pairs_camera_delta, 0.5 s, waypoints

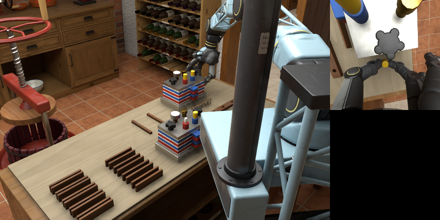R 194 -155 1681, -17 87 47, -51 -48 72, 10, tips 0 -18 174, 30 109 169, 0 16 176, -30 109 168. Base. Camera 810, -1 -86 -51

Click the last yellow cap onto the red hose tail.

position x=-2 y=-103 z=-66 rotation rx=-0.2 ry=+0.0 rz=+0.0 grip=-10 thumb thumb_x=+0 thumb_y=+30 thumb_z=-16 index index_x=+0 index_y=-12 index_z=+7 middle middle_x=+0 middle_y=-46 middle_z=-29 ring ring_x=+0 ring_y=-13 ring_z=+7
